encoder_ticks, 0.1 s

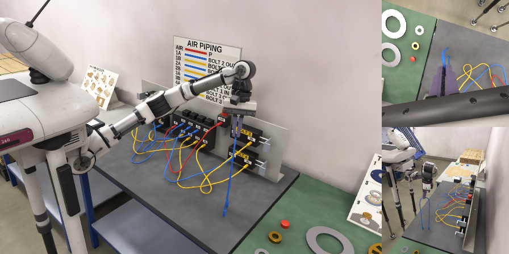R joints 13 112 70 55 -111 -115 70, 630 -421 1236, -18 -10 -98, -49 87 0, 5. Torso joints 650. Base. Camera -150 -853 1705, 69 57 -46, 65 -76 4
2196,3325,2841,2676,782,736,2845,5,650,0,0,2048

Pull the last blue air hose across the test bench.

2196,3325,2841,2676,782,736,2845,0,650,0,0,2048
